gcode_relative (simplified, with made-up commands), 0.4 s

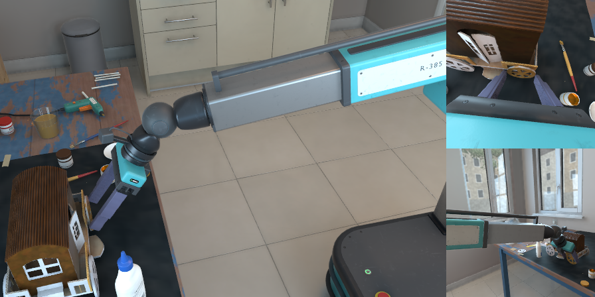R 963 -51 45, 61 4 -79, 3 -100 -3, 77. Camera 852 723 806, -18 -76 -63, -97 23 0

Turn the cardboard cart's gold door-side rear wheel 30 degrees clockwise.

G91 G1 X-0.2 Y-0.1 Z-0.2 A10.7 B0.6 C0.0 S75.8
